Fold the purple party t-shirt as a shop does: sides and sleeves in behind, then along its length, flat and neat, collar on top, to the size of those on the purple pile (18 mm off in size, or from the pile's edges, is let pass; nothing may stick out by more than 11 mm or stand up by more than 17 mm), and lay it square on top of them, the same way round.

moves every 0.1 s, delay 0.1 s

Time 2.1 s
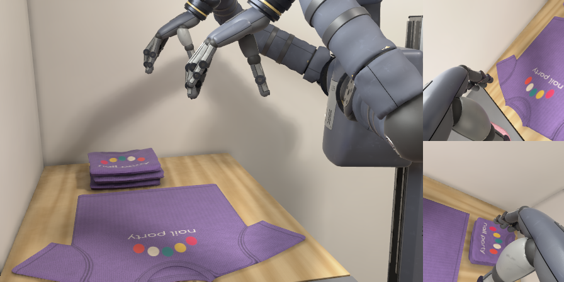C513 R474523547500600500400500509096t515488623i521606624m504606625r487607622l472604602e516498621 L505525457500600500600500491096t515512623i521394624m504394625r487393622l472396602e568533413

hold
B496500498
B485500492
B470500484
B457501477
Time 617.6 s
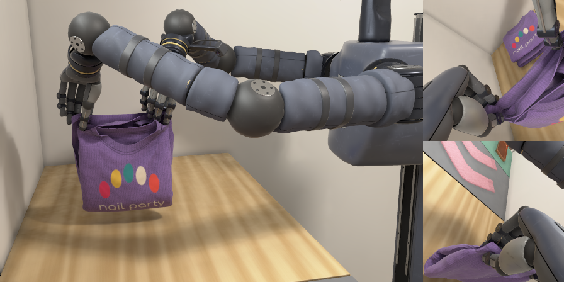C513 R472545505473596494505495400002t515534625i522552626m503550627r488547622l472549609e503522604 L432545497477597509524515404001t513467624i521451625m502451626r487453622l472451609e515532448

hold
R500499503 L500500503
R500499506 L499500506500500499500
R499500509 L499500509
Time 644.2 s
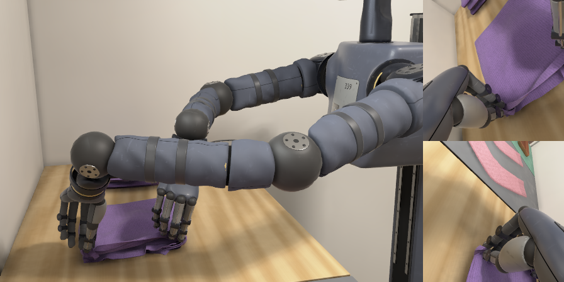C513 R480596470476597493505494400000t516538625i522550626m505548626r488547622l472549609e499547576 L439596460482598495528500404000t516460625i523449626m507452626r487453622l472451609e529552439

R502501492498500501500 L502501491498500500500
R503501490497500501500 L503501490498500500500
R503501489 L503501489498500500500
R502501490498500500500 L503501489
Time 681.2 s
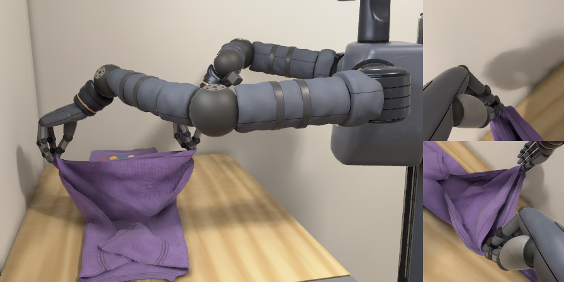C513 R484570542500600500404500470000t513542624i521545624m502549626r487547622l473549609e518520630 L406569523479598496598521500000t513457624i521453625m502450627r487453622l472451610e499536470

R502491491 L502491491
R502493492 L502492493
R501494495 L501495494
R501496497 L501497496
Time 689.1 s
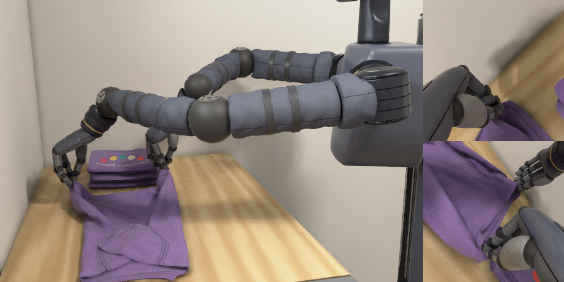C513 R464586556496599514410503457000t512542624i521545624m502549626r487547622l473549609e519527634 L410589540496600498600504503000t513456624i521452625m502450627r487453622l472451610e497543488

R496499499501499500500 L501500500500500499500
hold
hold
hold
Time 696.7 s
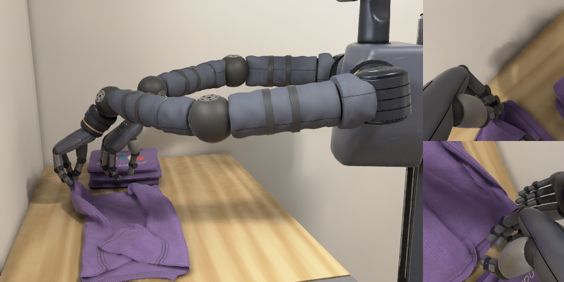C513 R440589549498597524420513441021t515529624i521565625m504565625r487565622l472568609e513531612 L410589540497600499600503503000t513456624i521452625m502450627r487453622l472451610e497543488

R500499500
hold
hold
R504497500499500500500e500495503
R509494499498500500500
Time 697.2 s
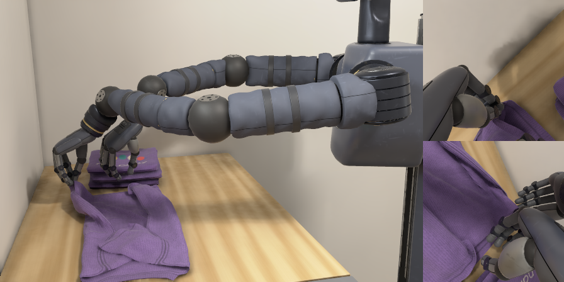C513 R440588549498597524420513441021t515529624i521565625m504565625r487565622l472568609e513531612 L410589540497600499600503503000t513456624i521452625m502450627r487453622l472451610e497543488

R514491499497500501500
R518489500496500501500
R522488499495500501500
R525490498495500501500
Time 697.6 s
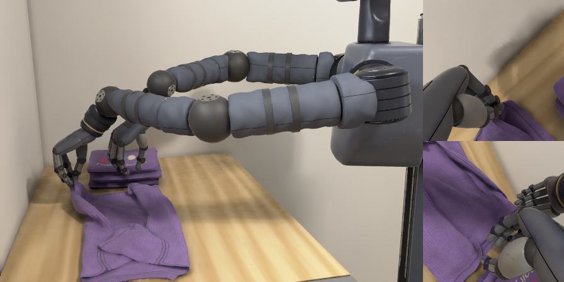C513 R447584549497598519420509441021t515529624i521565625m504565625r487565622l472568609e514528618 L410589540497600499600503503000t513456624i521452625m502450627r487453622l472451610e497543488

R527492498495501501500
R528493499494502501500e507495521
R528494498494502501500e508496521
R528495498494502502500e507496517
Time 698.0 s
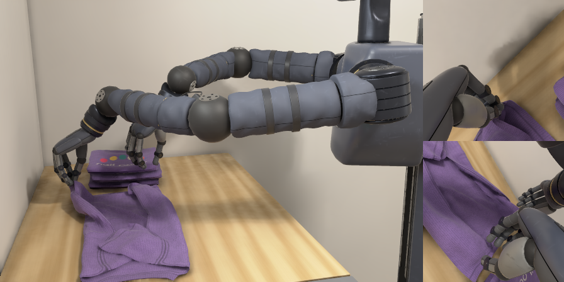C513 R458581548495599511419502442021t515529624i521565625m504565625r487565622l472568609e517527627 L410589540497600499600503503000t513456624i521452625m502450627r487453622l472451610e497543488

R529496498494502502500
R529496498494503501500
R526498498495502500500
R522499498496502501500
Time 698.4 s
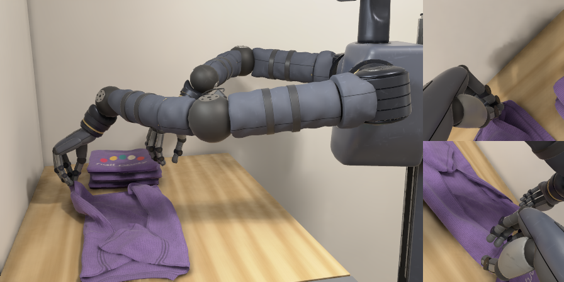C513 R471579546493600502417495445021t515529624i521565625m504565625r487565622l472568609e520526635 L410589540497600499600503503000t513456624i521452625m502450627r487453622l472451610e497543488

R516499499497501501500
R511499499497501500500
R506500499
R502500500500500500500
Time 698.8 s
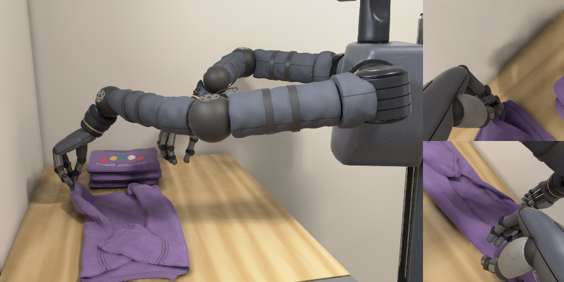C513 R477579546492600498416492447021t515529624i521565625m504565625r487565622l472568609e521527639 L410589540497600499600503503000t513456624i521452625m502450627r487453622l472451610e497543488

R500500500
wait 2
R501500500 L502499501
R503501499500501501500 L503498502
R505502499499502502500 L505497502500501501500
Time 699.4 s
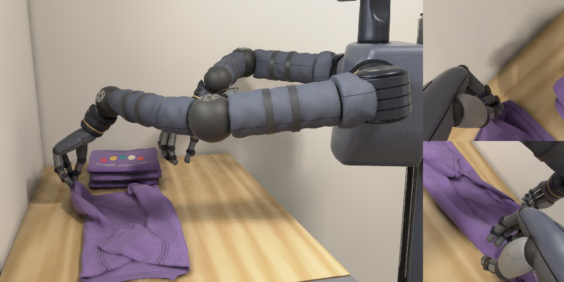C513 R477579546492600498416492447021t515529624i521565625m504565625r487565622l472568609e521527639 L410589540497600499600503503000t513456624i521452625m502450627r487453622l472451610e497543488

R506502499499502502500 L507496503500502501500
R507502499500503502500 L508496504500502501500
R507503498500503502500 L509496505500503501500
R507503498499503502500 L510497505
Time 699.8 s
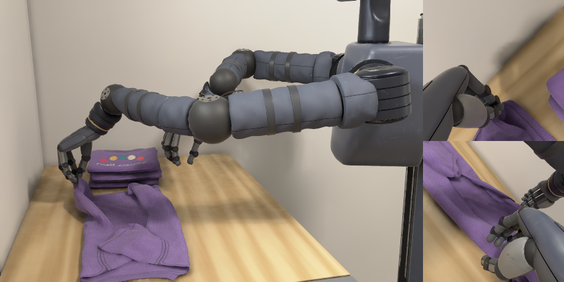C513 R479580545489599497414489450021t515529624i521565625m504565625r487565622l472568609e521528639 L413588542496600499600504501000t513456624i521452625m502450627r487453622l472451610e498543486

R508503498499503502500 L511498505500502500500
R507503499499504503500 L511499506500503501500
R507502499499504503500e499500498 L511500505499504501500
R507502499499503502500 L510501504499504501500e500497493
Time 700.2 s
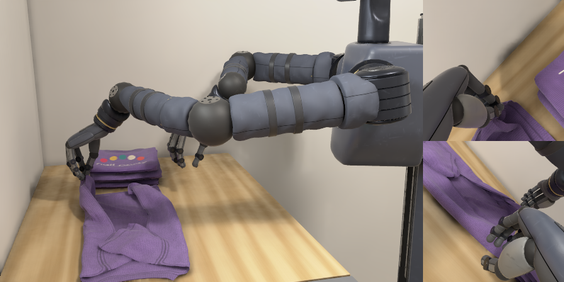C513 R482581545485599497412485454021t515529624i521565625m504565625r487565622l472568609e521530638 L417587544494600499600506497000t513456624i521452625m502450627r487453622l472451610e498544482

R506502498499503502500 L510502504500504501500e501498491
R506503498499503503500 L511502505500504501500
R506503499499503503500 L511503504499504501500
R505502500499503502500 L511502504499504501500
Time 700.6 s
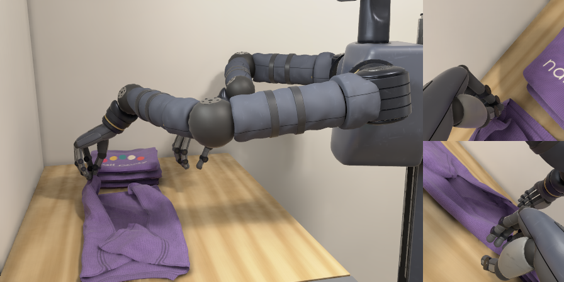C513 R485582544481598496411481459021t515529624i521565625m504565625r487565622l472568609e520531637 L422588546493600499599507491000t513456624i521452625m502450627r487453622l472451610e498543479

R505502499499503502500 L511503504500504501500
R505502499499503502500 L510504503500504501500
R505502499 L510504502499504501500
R505502499500501501500 L510504503499504501500
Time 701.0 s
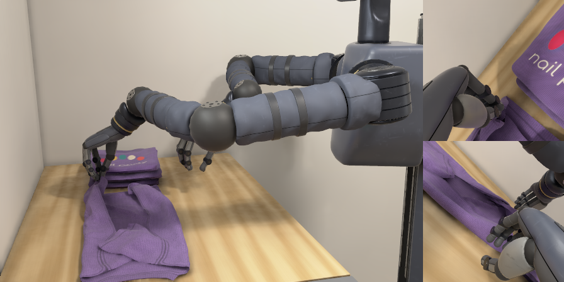C513 R487583544477597495410477463021t515529624i521565625m504565625r487565622l472568609e520533636 L426589548491600498599509485000t513456624i521453625m502450627r487453622l472451610e499545476

R504502499499501501500 L510505503499503501500
R503501499499501501500 L508506502500503501500
R503501500500501501500 L507505501500503501500
R502501500500501501500 L505504501
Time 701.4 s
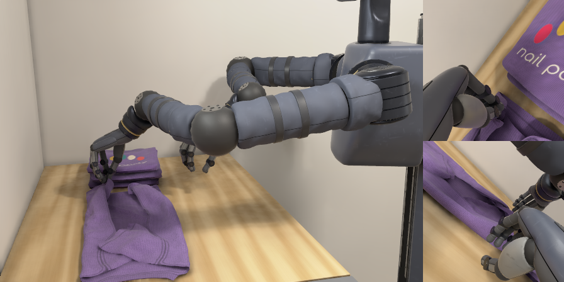C513 R488584543476597494410476465021t515529624i521565625m504565625r487565622l472568609e520534636 L430591549489599498597510480000t513456624i521453625m502450627r487453622l472451610e499546474

R501501500 L504503501499501501500
hold
hold
hold
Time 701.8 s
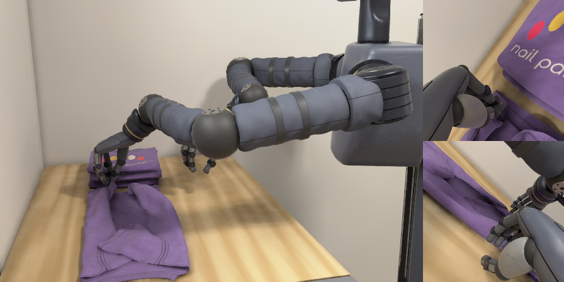C513 R489584543475597494409475466021t515529624i521565625m504565625r487565622l472568609e520535636 L432593549488599497597511478000t513456624i521453625m502450627r487453622l472451610e500547473

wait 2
L501500500
L502501501500501500500
L504503501
L505504502500502500500
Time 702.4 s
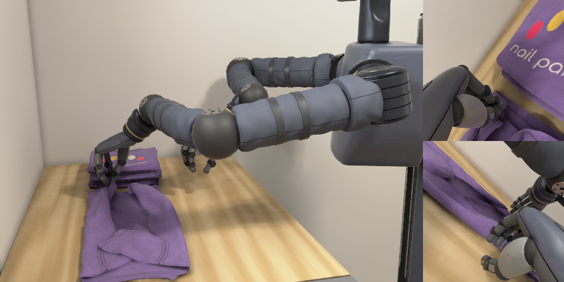C513 R489584543475597495409475466021t515529624i521565625m504565625r487565622l472568609e520535636 L432593549488599497597511477000t513456624i521453625m502450627r487453622l472451610e500547473

L506504502500502501500
L507505502500502501500
L507506501500502501500
L506506501
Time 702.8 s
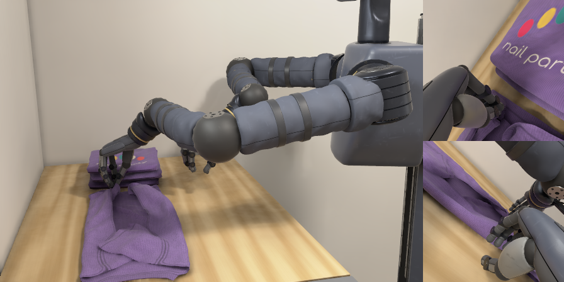C513 R489584543475597495409475466021t515529624i521565625m504565625r487565622l472568609e520535636 L435595550487599498596512475000t513456624i521453625m502450627r487453622l472451610e500549472

L505506502499501501500
L504505501499501501500
L503504501
L502502500500501500500
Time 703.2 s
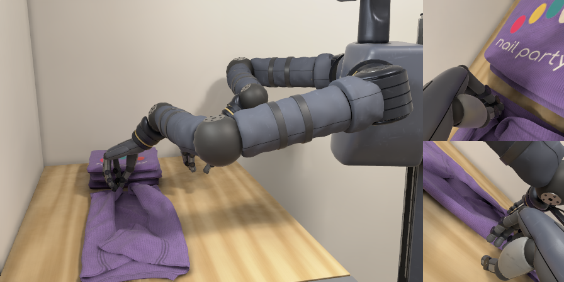C513 R489584543475597495409475466021t515529624i521565625m504565625r487565622l472568609e520535636 L437597551485599497595513473000t513456624i521453625m502450627r487453622l472451610e501550471

hold
hold
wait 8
L502500501
Lt505476488i499511495m502508495r500497500l499497500
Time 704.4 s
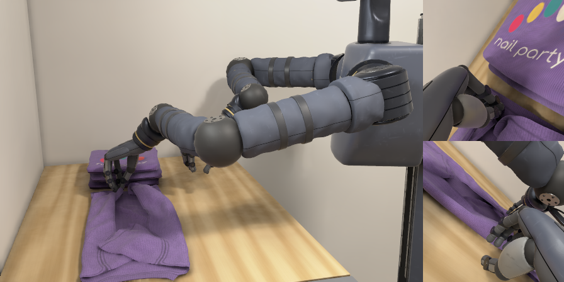C513 R489584543475597495409475466021t515529624i521565625m504565625r487565622l472568609e520535636 L437598551485599497595513472000t513456624i521453625m502450627r487453622l472451610e501551471

L502499501500500501500t503495496i500496500m501496498r500494499l499491501
L502498501t502512500i500487501m501487500r499485500l499486500
L502496500t501517501i499486501m501486500r500488500l500486500
L501494500t501517502i500491500m501489499r501492500l501491499
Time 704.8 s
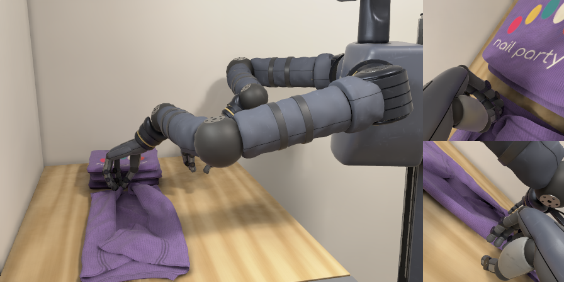C513 R489584543475597495409475466021t515529624i521565625m504565625r487565622l472568609e520535636 L438597551484599497595514472003t515461623i522444625m503441626r487442621l471440610e501551471

L500492500t500507501i499494500m501496499r501494500l501495499
L500492500m500500499
L500492500t500499500m500501500
L501493500
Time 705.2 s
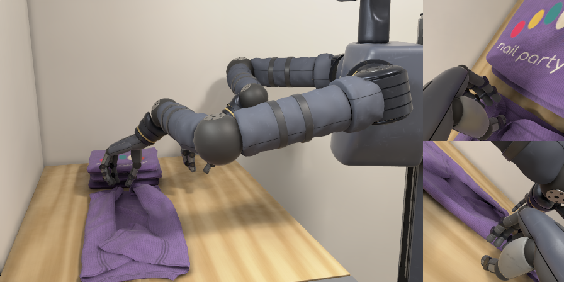C513 R489584543475597495409475466021t515529624i521565625m504565625r487565622l472568609e520535636 L438594551484599497595514472022t515472625i521436626m504435625r488435622l472433609e501549470

L501494500e499493499
L500494500
L499493500
L500493499
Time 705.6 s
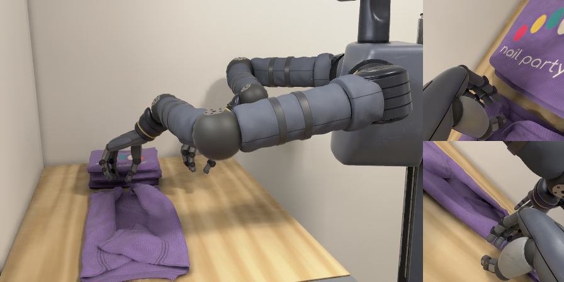C513 R489584543475597495409475466021t515529624i521565625m504565625r487565622l472568609e520535636 L438591551484599497595514472021t515471624i521436626m504435625r488434622l472433609e500547470

L500494499
L500495499
L500497500
L500498500
